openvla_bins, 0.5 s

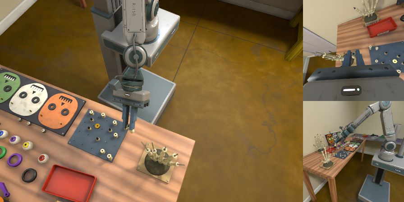R -75 79 689, -11 96 24, -90 -20 39, 15. Base. Camera 871, 3 -48 -88

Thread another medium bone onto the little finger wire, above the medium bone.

154 122 115 126 134 124 0 128 128 128
